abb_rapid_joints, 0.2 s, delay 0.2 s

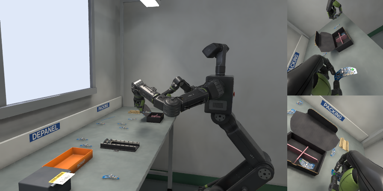R joints 63 43 -55 128 46 -102 66, 448 -155 110, 0 0 -100, 100 -2 0, 5, tips 18 32 106, 18 59 108, 6 45 65, -10 41 58, -22 41 53. L joints 64 53 -49 91 99 -82 -41, 497 238 113, 0 0 -100, -29 96 0, 7, tips 18 -31 107, 18 -61 107, 6 -45 65, -10 -42 57, -22 -42 52. Torso joints 384. Base. Camera -73 1619 444, 37 -92 -14, -93 -38 1
T_ROB_R: MoveAbsJ [62.7,43.2,-55.2,127.5,45.9,-101.7,66.0], vmax, fine, tool0;
T_ROB_R: g_MoveTo 4.6;
T_ROB_R: Set_thumb [17.5,32.4,106.4];
T_ROB_R: Set_index [18.2,59.4,107.7];
T_ROB_R: Set_middle [6.5,44.6,64.6];
T_ROB_R: Set_ring [-9.7,41.4,57.9];
T_ROB_R: Set_little [-21.6,40.8,52.6];
T_ROB_L: MoveAbsJ [64.4,53.1,-49.0,90.8,99.0,-81.8,-41.3], vmax, fine, tool0;
T_ROB_L: g_MoveTo 7.0;
T_ROB_L: Set_thumb [17.8,-30.9,106.8];
T_ROB_L: Set_index [18.3,-61.1,107.4];
T_ROB_L: Set_middle [6.1,-44.6,64.8];
T_ROB_L: Set_ring [-10.4,-42.1,57.2];
T_ROB_L: Set_little [-21.7,-41.5,51.9];
Set_torso [384.2];
Set_base [0.0,0.0,0.0];

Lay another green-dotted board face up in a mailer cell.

T_ROB_R: MoveAbsJ [62.7,43.0,-55.3,127.5,45.9,-101.9,66.1], vmax, fine, tool0;
T_ROB_R: g_MoveTo 0.9;
T_ROB_R: Set_thumb [17.4,34.4,105.0];
T_ROB_R: Set_index [18.2,56.8,107.0];
T_ROB_R: Set_middle [6.5,44.1,64.9];
T_ROB_R: Set_ring [-9.8,41.5,57.8];
T_ROB_R: Set_little [-21.3,40.8,52.5];
T_ROB_L: MoveAbsJ [64.3,53.1,-48.9,90.8,99.1,-81.8,-41.5], vmax, fine, tool0;
T_ROB_L: g_MoveTo 3.2;
T_ROB_L: Set_thumb [18.1,-32.8,105.6];
T_ROB_L: Set_index [18.8,-58.1,105.7];
T_ROB_L: Set_middle [6.2,-44.7,64.8];
T_ROB_L: Set_ring [-10.6,-42.4,57.2];
T_ROB_L: Set_little [-21.4,-41.5,51.8];
Set_base [-5.4,-80.1,-1.5];
